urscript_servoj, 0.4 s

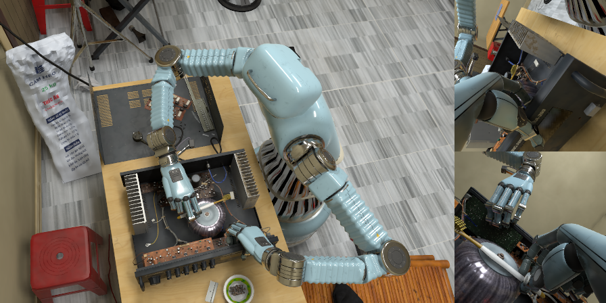R joints 89 49 -67 109 -67 29 135, 498 164 99, -4 34 -94, -12 93 34, 7, tips 16 76 126, 26 100 127, 6 100 127, -10 65 58, -22 62 51. L joints -27 62 59 133 -63 74 94, 374 318 105, 37 19 -91, -7 98 18, 33, tips 17 -66 127, 25 -115 127, 6 -116 127, -11 -115 122, -27 -113 106. Torso joints 68. Camera 630 567 1288, -23 -43 -87, -96 27 11
servoj([1.5455, 0.8534, -1.1612, 1.8957, -1.1629, 0.4999, 2.3645]) # right
rq_move(239) # right
set_thumb([0.016, 0.076, 0.126]) # right
set_index([0.026, 0.100, 0.127]) # right
set_middle([0.006, 0.100, 0.127]) # right
set_ring([-0.010, 0.065, 0.058]) # right
set_little([-0.022, 0.062, 0.051]) # right
servoj([-0.4714, 1.0745, 1.0247, 2.3159, -1.1063, 1.2921, 1.6390]) # left
rq_move(176) # left
set_thumb([0.017, -0.066, 0.127]) # left
set_index([0.025, -0.115, 0.127]) # left
set_middle([0.006, -0.116, 0.127]) # left
set_ring([-0.011, -0.115, 0.122]) # left
set_little([-0.027, -0.113, 0.106]) # left
set_torso([0.068])

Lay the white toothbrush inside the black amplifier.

servoj([1.5457, 0.8535, -1.1622, 1.8962, -1.1636, 0.5001, 2.3651]) # right
rq_move(234) # right
set_thumb([0.016, 0.074, 0.126]) # right
set_index([0.026, 0.102, 0.127]) # right
set_middle([0.006, 0.102, 0.127]) # right
set_ring([-0.010, 0.065, 0.057]) # right
set_little([-0.021, 0.062, 0.051]) # right
servoj([-0.4755, 1.0726, 1.0295, 2.3228, -1.1150, 1.2901, 1.6459]) # left
rq_move(212) # left
set_thumb([0.017, -0.071, 0.126]) # left
set_index([0.024, -0.109, 0.127]) # left
set_middle([0.006, -0.112, 0.127]) # left
set_ring([-0.011, -0.113, 0.122]) # left
